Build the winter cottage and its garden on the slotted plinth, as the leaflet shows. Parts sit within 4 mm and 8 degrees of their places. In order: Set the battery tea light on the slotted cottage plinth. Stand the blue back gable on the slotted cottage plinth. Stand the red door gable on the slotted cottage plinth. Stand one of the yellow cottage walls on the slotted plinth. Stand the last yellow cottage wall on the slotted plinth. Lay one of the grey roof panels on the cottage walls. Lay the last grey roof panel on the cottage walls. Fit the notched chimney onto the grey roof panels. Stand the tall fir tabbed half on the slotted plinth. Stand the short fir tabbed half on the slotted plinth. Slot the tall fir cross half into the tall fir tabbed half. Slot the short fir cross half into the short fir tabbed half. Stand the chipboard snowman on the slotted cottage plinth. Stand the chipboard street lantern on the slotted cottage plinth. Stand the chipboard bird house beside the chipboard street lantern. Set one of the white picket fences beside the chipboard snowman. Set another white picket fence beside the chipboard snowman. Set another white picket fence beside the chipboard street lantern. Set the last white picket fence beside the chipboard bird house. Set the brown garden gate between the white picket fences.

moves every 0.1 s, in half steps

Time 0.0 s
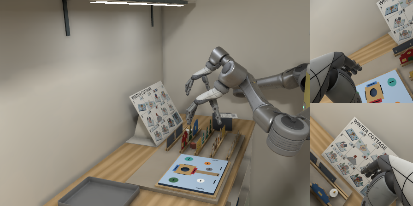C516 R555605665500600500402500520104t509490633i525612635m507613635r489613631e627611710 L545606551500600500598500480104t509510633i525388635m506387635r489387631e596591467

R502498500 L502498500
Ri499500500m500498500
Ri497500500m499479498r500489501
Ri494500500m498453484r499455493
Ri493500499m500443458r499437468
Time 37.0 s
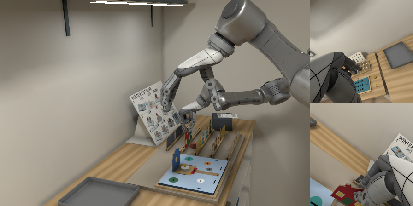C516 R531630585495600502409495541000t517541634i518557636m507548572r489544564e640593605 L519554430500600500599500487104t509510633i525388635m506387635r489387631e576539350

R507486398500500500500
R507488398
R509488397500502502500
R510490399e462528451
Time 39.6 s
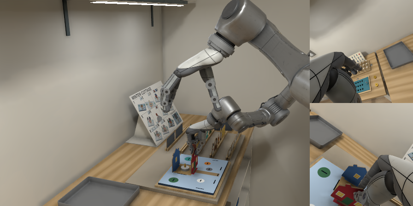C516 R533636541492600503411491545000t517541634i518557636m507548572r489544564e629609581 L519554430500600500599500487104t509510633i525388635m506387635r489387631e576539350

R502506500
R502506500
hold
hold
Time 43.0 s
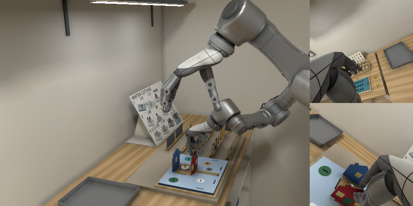C516 R533639541492600503411491545000t517540634i518560635m507547580r489544571e630610580 L519554430500600500599500487104t509510633i525388635m506387635r489387631e576539350

Ri500501501m500500501r500500501
Rt500499500i500501500m500500501r500500501
Rt500500501i500501500
Rt500498500i500502500
Rt499496500i499505500
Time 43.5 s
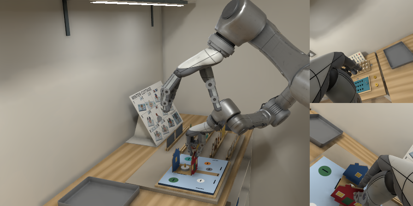C516 R533639541492600503411491545000t517540634i517561635m507547580r489543572e630610580 L519554430500600500599500487104t509510633i525388635m506387635r489387631e576539350

hold
hold
hold
hold
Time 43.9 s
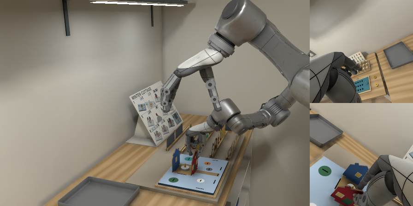C516 R533639541492600503411491545004t516536634i517565635m507547580r489543572e630610580 L519554430500600500599500487104t509510633i525388635m506387635r489387631e576539350

Rt500502500i500499500
Rt501504500i501496500
Rt500503500i500498500m500500499r500500499
R504498499t500501500i500500501m500499500r500500499
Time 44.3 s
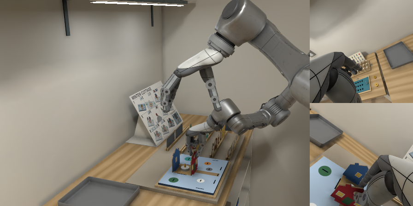C516 R533639541492600503411491545000t517539634i517562635m507547580r489543571e630610580 L519554430500600500599500487104t509510633i525388635m506387635r489387631e576539350

Ri499500500m500499500r500500501
R502498501t500502499i500497499m500500499r500500499
Rt500501500i500498500m500501500r500500501
Rt500502500i500497500r500500499
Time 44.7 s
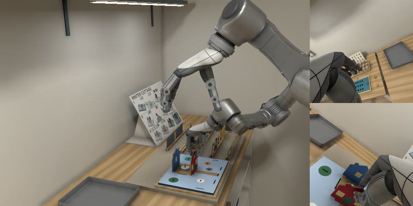C516 R534638541492600503411491545000t517540634i517561636m507547580r489543571e630610580 L519554430500600500599500487104t509510633i525388635m506387635r489387631e576539350

Rt500501500m500500499r500500498
Rt500500501i500501500m500500501r500500501
Ri500502500m500500501r500500501
Rm500500501
Rt500499500i500502500
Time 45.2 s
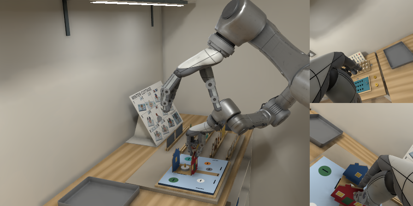C516 R534638541492600503411491545000t517540635i517561635m507547580r489543571e630610580 L519554430500600500599500487104t509510633i525388635m506387635r489387631e576539350

Rt499495499i499505500
Ri499504500
hold
Rt500499500
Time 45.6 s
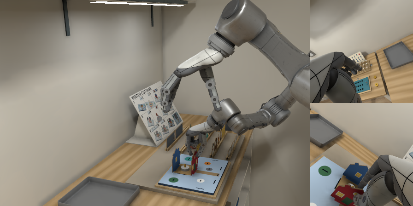C516 R534638541492600503411491545005t516535634i517565635m507547580r489543571e630610580 L519554430500600500599500487104t509510633i525388635m506387635r489387631e576539350

hold
hold
hold
R508470506500500498500
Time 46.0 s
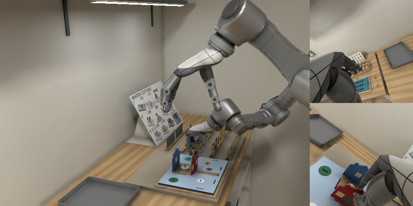C516 R534638541492600503411492545005t516535634i517565635m507547580r489543571e630610580 L519554430500600500599500487104t509510633i525388635m506387635r489387631e576539350

R516442517
R531436538500498498500e509478539
R549444561e532474558
R559460577500498498500e554474565
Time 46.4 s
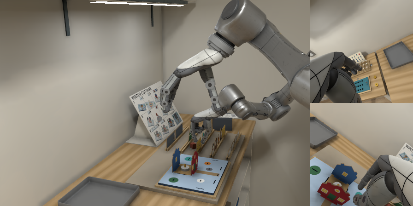C516 R540627548493600503411492544005t516535634i517565635m507547580r489543571e633606588 L519554430500600500599500487104t509510633i525388635m506387635r489387631e576539350

R561476584500498498500e566472565
R550482593499498496500
R533484599499498496500
R513484602500498498500
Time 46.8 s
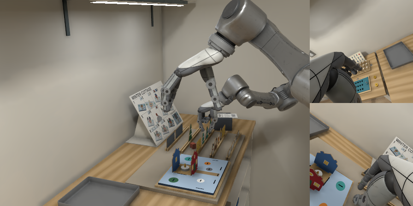C516 R550622570495600502410495542005t516535634i517565635m507547580r489543571e648599602 L519554430500600500599500487104t509510633i525388635m506387635r489387631e576539350

R497486603500498498500
R487502602e524456542
R480526593501498498500
R483558570
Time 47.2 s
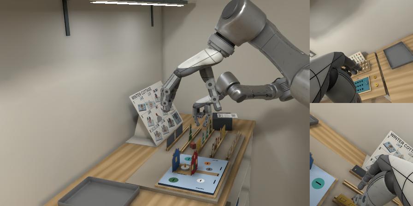C516 R547625591497600502409497541005t516535634i517565635m507547580r489543571e654590610 L519554430500600500599500487104t509510633i525388635m506387635r489387631e576539350

R490580543500498500500
R497582521
R501566506
R501538498
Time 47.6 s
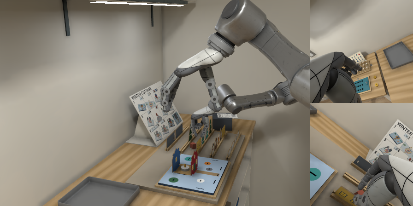C516 R546640595497600501409497540005t516535634i517565635m507547580r489543571e657594608 L519554430500600500599500487104t509510633i525388635m506387635r489387631e576539350

hold
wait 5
R501498498
hold
hold
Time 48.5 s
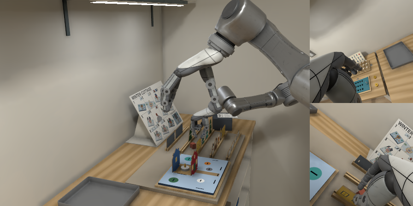C516 R546641595497600501409496540005t516535634i517565635m507547580r489543571e657595607 L519554430500600500599500487104t509510633i525388635m506387635r489387631e576539350

hold
R502510500500500498500
R502520500t500501500i500499500
R502524500t501504500i501495500
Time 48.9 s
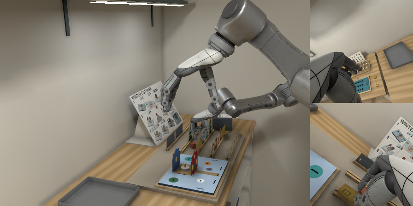C516 R545644595498600501409498540004t516536634i517564635m507547580r489543571e657596606 L519554430500600500599500487104t509510633i525388635m506387635r489387631e576539350

R502522500
R502514500t501504500i501495500
Rt500504500i500495500
Ri500495500
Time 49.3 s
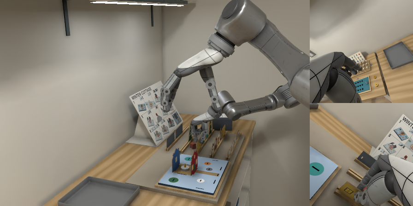C516 R545647595498600501409497540000t517541634i518558636m507547580r489543571e657597605 L519554430500600500599500487104t509510633i525388635m506387635r489387631e576539350

R502498500t500504500
Rt500503499i501496498m500500499
Rt500505498i501494497m500500497r500500497
R502496500t500505498m500500496
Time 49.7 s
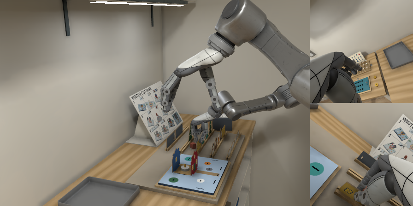C516 R545647595498600501409497540000t517542634i518557635m507547578r489543569e657597605 L519554430500600500599500487104t509510633i525388635m506387635r489387631e576539350

R502478500498498500500t501507498i501493498r500500497
R499458496498494500500t500506499m500500497r500500497
R494448483500482500500m500500497r500500497e485466526
R488448466500470500500e478460530
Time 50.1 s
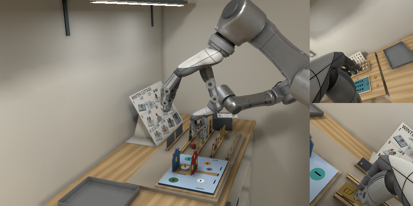C516 R545640594497600501406497535000t517542635i518557636m507547575r489543566e656593608 L519554430500600500599500487104t509510633i525388635m506387635r489387631e576539350

R483454453500464500500t500506498m500500497r500501498e473464527
R480460447499462502500
R479464443499462502500
R478468441499462502500
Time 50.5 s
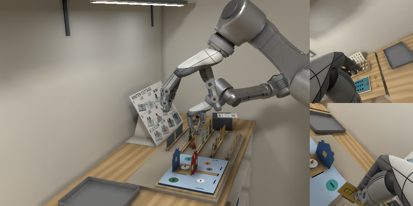C516 R540631583496600500400496508000t517542634i518557636m507547572r489544564e650586613 L519554430500600500599500487104t509510633i525388635m506387635r489387631e576539350

R478472441498462500500
R476472442498462500500
R476472440499462502500
R476474440499462502500
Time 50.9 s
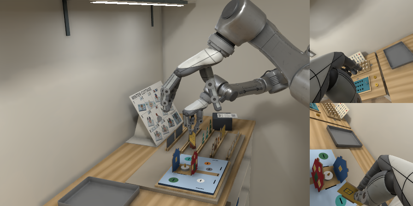C516 R534625569496600498403495477000t517542634i518557636m507547572r489544564e642581614 L519554430500600500599500487104t509510633i525388635m506387635r489387631e576539350

R476474440498462500500
R476474440498462500500
R476476440499464502500
R475478438497464503500
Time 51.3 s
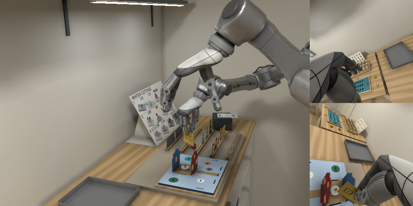C516 R529620556495600497413495451000t517542634i518557636m507547572r489544564e631577614 L519554430500600500599500487104t509510633i525388635m506387635r489387631e576539350

R477482436498462500500
R477484438498462500500
R475488438499462502500
R475494438499462502500
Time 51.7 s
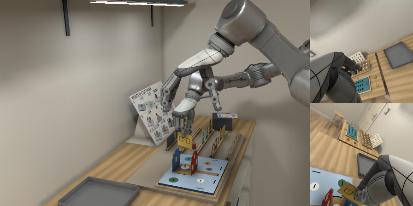C516 R523618543496600495430493429000t517542634i518557636m507547572r489544564e619573610 L519554430500600500599500487104t509510633i525388635m506387635r489387631e576539350

R475504438499464502500
R478516441499464502500
R484536457499462502500
R490552474499466502500
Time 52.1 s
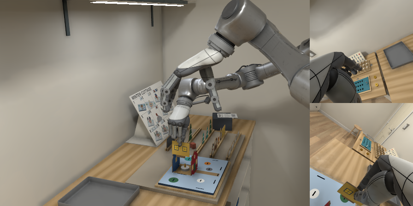C516 R518624532496600493452492413000t517542634i518557636m507547572r489544564e607573603 L519554430500600500599500487104t509510633i525388635m506387635r489387631e576539350

R498568492500478500500
R505574503500492500500
R507564504
R505548505
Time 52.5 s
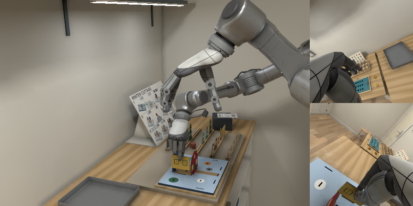C516 R519638531497600492458492410000t517542634i518557636m507547572r489544564e606578598 L519554430500600500599500487104t509510633i525388635m506387635r489387631e576539350

R503526503
hold
hold
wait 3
R502496501
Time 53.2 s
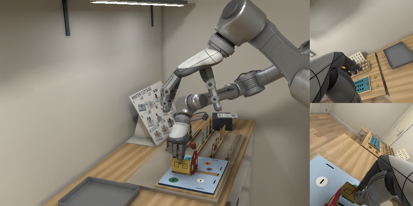C516 R519641532497600493458492410000t517542634i518557636m507547572r489544564e607580597 L519554430500600500599500487104t509510633i525388635m506387635r489387631e576539350

hold
hold
hold
R503502505502500500500
R507504511506500499500
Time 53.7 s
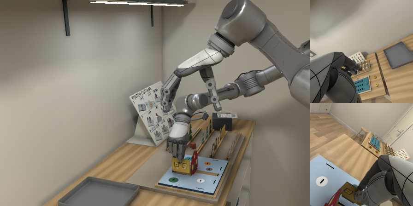C516 R519640532497600493458492410000t517542634i518557636m507547572r489544564e607580597 L519554430500600500599500487104t509510633i525388635m506387635r489387631e576539350

R507504513508500498500
R507504511506500499500
R505502505504500499500
Rt500506498r500501499
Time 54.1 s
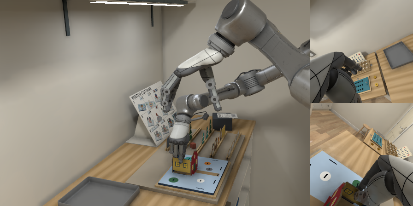C516 R520642535498600497457497410000t517542634i518557636m507547572r489544564e607579598 L519554430500600500599500487104t509510633i525388635m506387635r489387631e576539350

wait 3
Rt500506498
Rt500506498
R504500499t500506498
Rt500506498
Rt500506498
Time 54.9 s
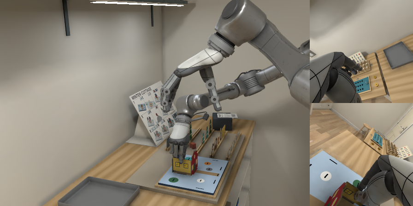C516 R520642534498600498458497410000t517542634i518557636m507547572r489545563e607579598 L519554430500600500599500487104t509510633i525388635m506387635r489387631e576539350

Rt500506498
Rt500506498i501494498
Rt500506498
R500498502498502500500t500506498
R500502502t500506498
